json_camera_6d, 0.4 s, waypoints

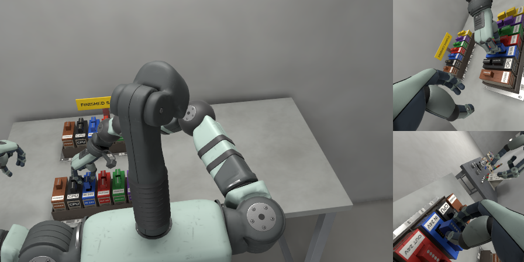R -340 150 1220, 0 76 64, -99 10 -12, 12, tips 13 26 104, 20 50 105, 6 50 105, -9 36 47. L -516 105 1123, 1 76 64, -36 60 -71, 30, tips 13 -18 105, 20 -60 105, 6 -60 105, -9 -34 56. Base. Camera 1873, 0 -77 -64
{"right": {"position": [-0.340, 0.150, 1.220], "rotation": [0.152, 0.637, -0.755, -0.988, 0.098, -0.116], "gripper": 0.012, "thumb": [0.013, 0.026, 0.104], "index": [0.020, 0.050, 0.105], "middle": [0.006, 0.050, 0.105], "ring": [-0.009, 0.036, 0.047]}, "left": {"position": [-0.516, 0.105, 1.123], "rotation": [0.933, 0.227, -0.280, -0.361, 0.604, -0.711], "gripper": 0.030, "thumb": [0.013, -0.018, 0.105], "index": [0.020, -0.060, 0.105], "middle": [0.006, -0.060, 0.105], "ring": [-0.009, -0.034, 0.056]}, "base": [0.000, 0.000, 0.000]}

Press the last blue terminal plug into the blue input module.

{"right": {"position": [-0.338, 0.150, 1.220], "rotation": [0.151, 0.638, -0.755, -0.988, 0.097, -0.116], "gripper": 0.000, "thumb": [0.014, 0.036, 0.101], "index": [0.019, 0.045, 0.104], "middle": [0.005, 0.045, 0.103], "ring": [-0.009, 0.035, 0.048]}, "left": {"position": [-0.516, 0.105, 1.122], "rotation": [0.933, 0.228, -0.280, -0.361, 0.603, -0.711], "gripper": 0.030, "thumb": [0.013, -0.018, 0.104], "index": [0.020, -0.061, 0.105], "middle": [0.006, -0.060, 0.105], "ring": [-0.009, -0.034, 0.055]}, "base": [0.000, 0.000, 0.000]}
